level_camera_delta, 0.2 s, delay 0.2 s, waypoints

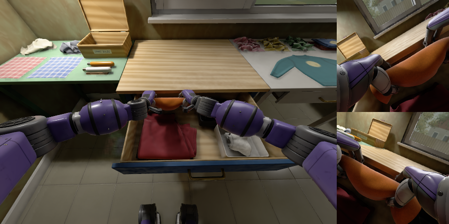R 70 483 438, -30 91 29, -13 -33 93, 23, tips 16 23 125, 21 61 126, 4 61 126, -13 56 122. L -79 483 433, 12 93 34, -2 34 -94, 22, tips 16 -24 124, 21 -62 125, 4 -60 125, -13 -56 121. Base. Head 0 53. Camera 1216, 0 79 61, 100 0 0

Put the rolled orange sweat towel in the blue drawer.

R500520510498499500486t499503500i500498499m500500499r500499499 L500520510499501500497t499498499i500500500m500500500r500500500 B500499500 E500497
